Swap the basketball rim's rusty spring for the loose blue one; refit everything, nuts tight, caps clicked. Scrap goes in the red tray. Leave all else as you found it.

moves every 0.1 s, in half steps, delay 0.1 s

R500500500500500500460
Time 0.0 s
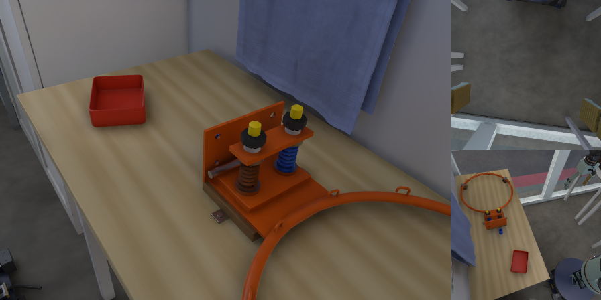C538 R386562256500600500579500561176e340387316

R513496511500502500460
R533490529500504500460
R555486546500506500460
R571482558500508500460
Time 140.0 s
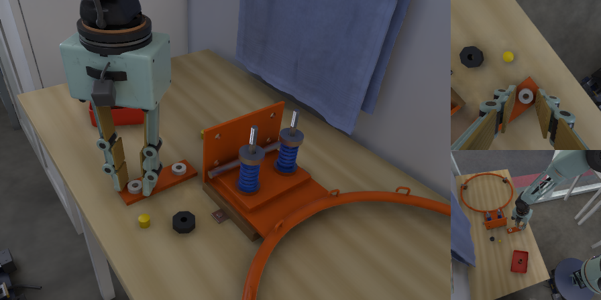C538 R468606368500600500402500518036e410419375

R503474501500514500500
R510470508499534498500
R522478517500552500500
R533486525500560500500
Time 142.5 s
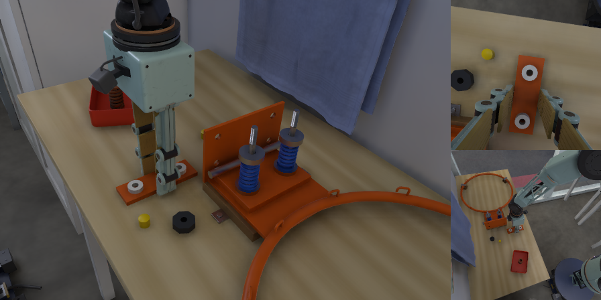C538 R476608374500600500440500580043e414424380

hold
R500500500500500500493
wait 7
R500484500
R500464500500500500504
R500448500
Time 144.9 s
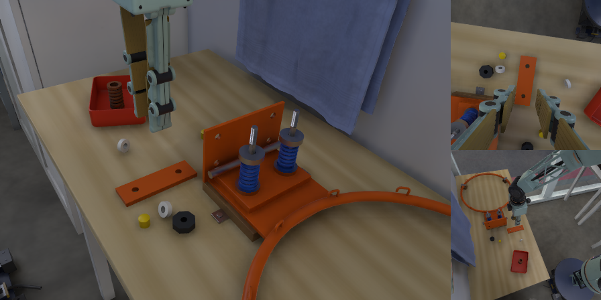C538 R476576374501600500440500580037e397404382

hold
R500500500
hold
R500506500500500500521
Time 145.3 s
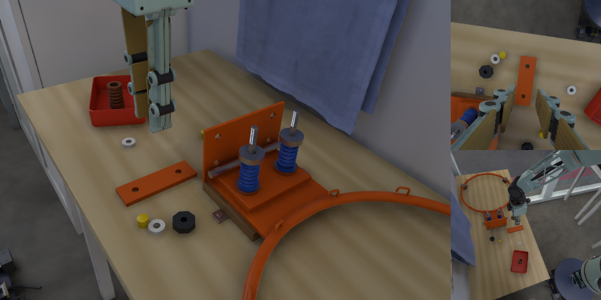C538 R476576374500600500440500580037e397404382

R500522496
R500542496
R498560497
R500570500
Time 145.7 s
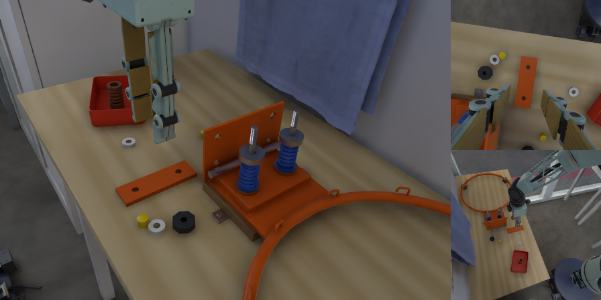C538 R476581373500600500440500580058e400407381

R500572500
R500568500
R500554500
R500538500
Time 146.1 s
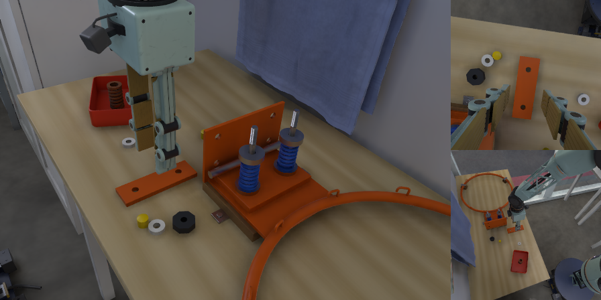C538 R476596373499600500440500580058e408416380

R498518501
hold
R500498500
hold
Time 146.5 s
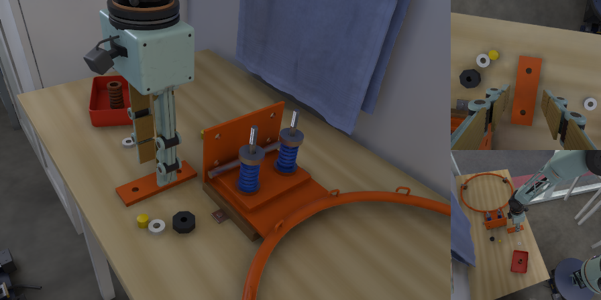C538 R476601373500600500440500580058e410419380

R500506500
R499520498
R499532498
R500534500
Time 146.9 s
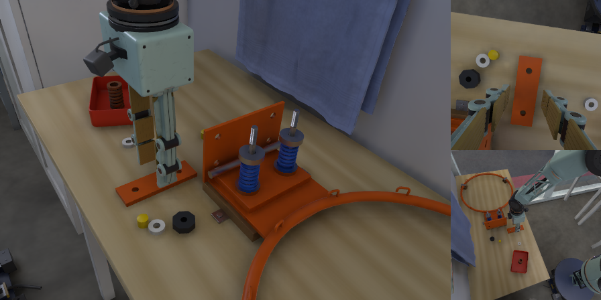C538 R476603373500600500440500580058e411420380

R501526502
R500514500
hold
hold
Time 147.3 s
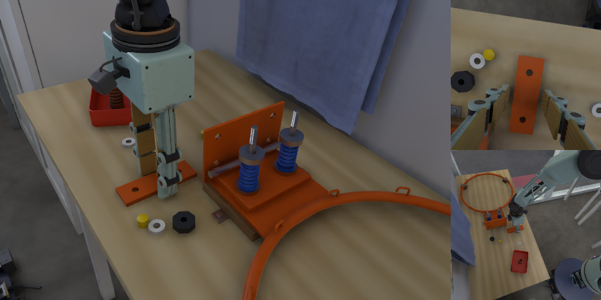C538 R476608373500600500440500580058e414424380

hold
R500500500500500500460
R500500500500500500460
R500500500500500500460
hold
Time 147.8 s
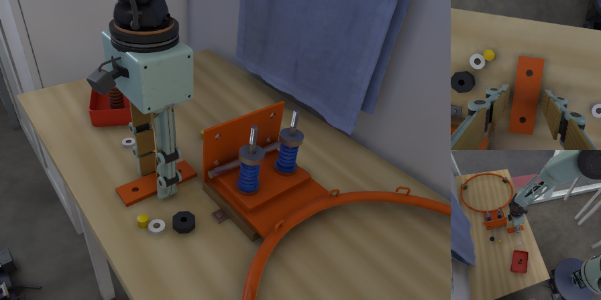C538 R476608373500600500440500580058e413424379

R500500500500500500460
R500500500500500500490
R500500500500500500490
R500500500500500500490
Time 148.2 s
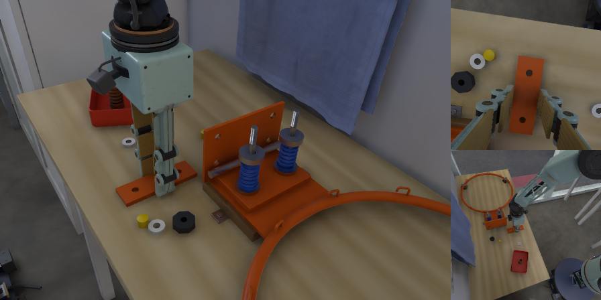C538 R476608373500600500440500580043e413424379

hold
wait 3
R500472500
R503442501
R507416500
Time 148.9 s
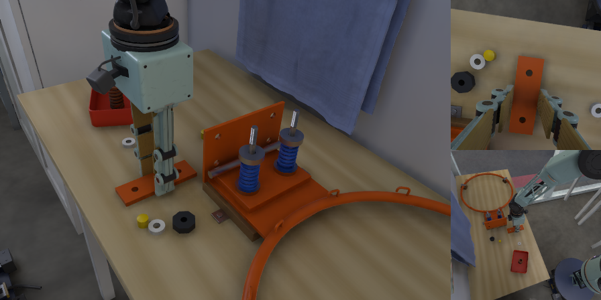C538 R476607373500600500440500580043e413422380

R513412499
R520412498
R527414498
R537422496
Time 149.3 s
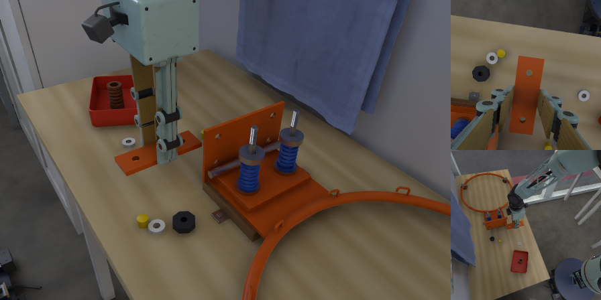C538 R479588373500600500440500580043e404412380

R547424497
R556434497
R565442496
R576454495
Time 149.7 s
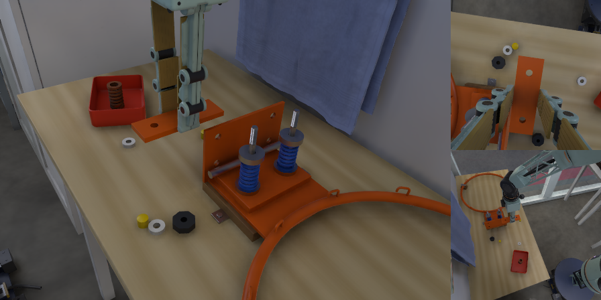C538 R488572372499600500440500580043e401408381

R580464494
R585478494
R585488494
R586500493
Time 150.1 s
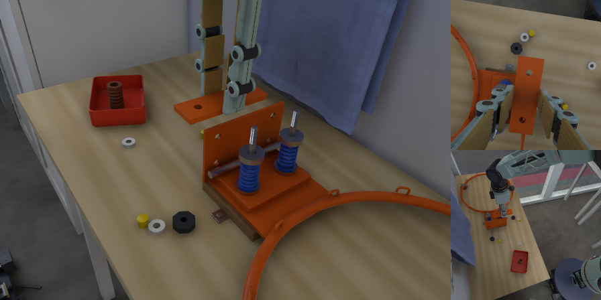C538 R505564371498600500440499580043e407416381

R580508494
R560514495
R537516496
R517510497
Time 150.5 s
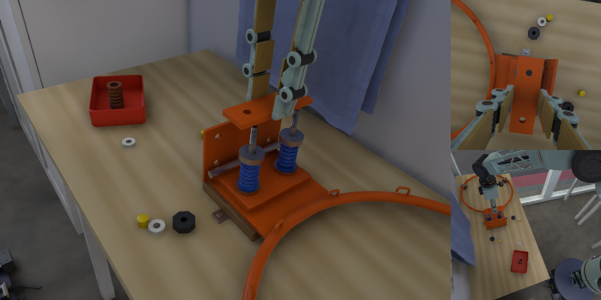C538 R521565370498600500440499580043e417429380

hold
R498498501
hold
hold
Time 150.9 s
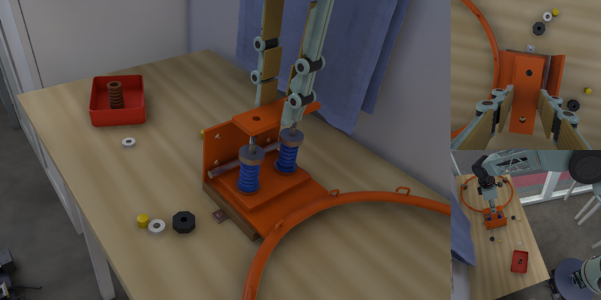C538 R523566370500600500440500580043e418430380

R500504500
R500508500
R500512500
R500510500
